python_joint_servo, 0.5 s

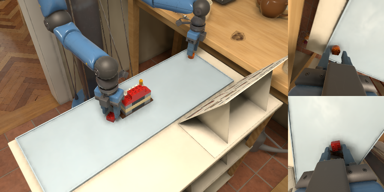R joints -1 0 94 0 -94 64, 437 -208 50, 0 0 -100, -89 -46 0, 41. L joints 21 -9 104 0 -95 -4, 357 323 49, 0 0 -100, 30 -95 0, 40. Torso joints 784. Base. Camera 974 -502 804, -51 44 -74, 63 78 3
right.servo_j([-0.023, 0.002, 1.646, -0.001, -1.646, 1.112])
right.gripper.move(0.041)
left.servo_j([0.371, -0.163, 1.813, 0.002, -1.650, -0.065])
left.gripper.move(0.040)
torso.move(0.784)
base.move(0.000, 0.000, 0.000)

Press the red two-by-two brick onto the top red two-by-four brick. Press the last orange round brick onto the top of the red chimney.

right.servo_j([-0.021, 0.006, 1.587, -0.001, -1.592, 1.119])
right.gripper.move(0.001)
left.servo_j([0.371, -0.157, 1.742, 0.002, -1.587, -0.074])
left.gripper.move(0.000)
